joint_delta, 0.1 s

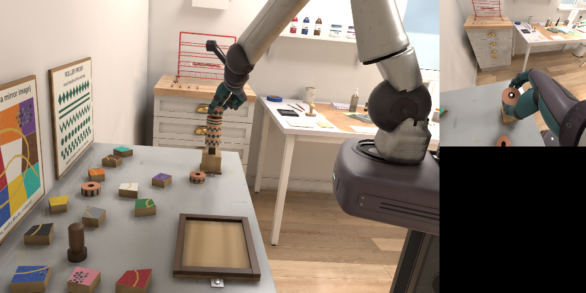R joints -5 27 -23 115 107 -27 -17, 521 -226 205, 52 -10 -85, -19 -98 0, 41, tips 15 19 124, 23 74 126, 7 75 126, -10 43 56, -22 41 51. Torso joints 714. Base. Camera 191 792 453, 27 -91 -33, -94 -32 9

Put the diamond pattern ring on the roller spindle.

R497513495501484508523486t500505500i500498500m500498500r500499500l501499501 B500500500
